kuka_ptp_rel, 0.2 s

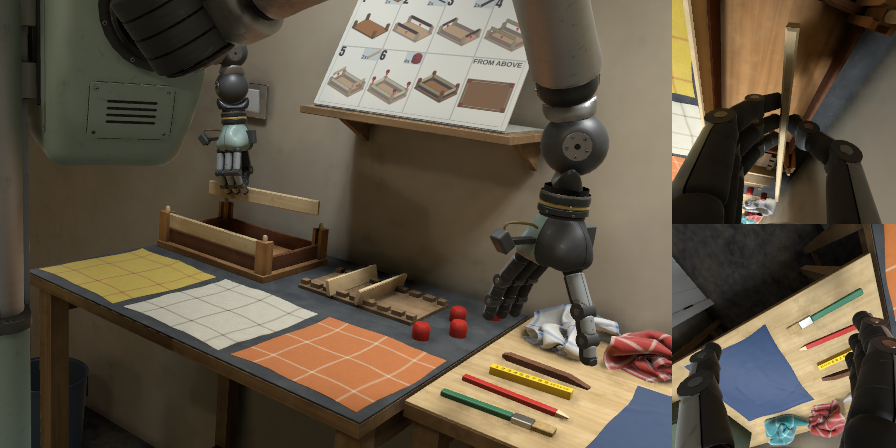R joints -53 133 27 104 -52 16 49, 508 -379 168, 0 0 -100, 0 100 0, 126, tips 0 -75 145, 23 74 147, 0 74 147, -23 74 147. L joints 106 81 -118 86 -73 12 -48, 455 556 152, 7 -17 -98, 80 60 -4, 2, tips 0 10 145, 23 -9 146, 0 -9 146, -23 -9 147. Torso joints 791. Base. Camera -138 -969 480, 48 85 -24, 88 -47 9

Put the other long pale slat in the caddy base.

L: PTP_REL {A1 -1.94, A2 -5.23, A3 -0.99, A4 -10.12, A5 0.51, A6 4.83, A7 -10.37}
L: GRIP(0.0)
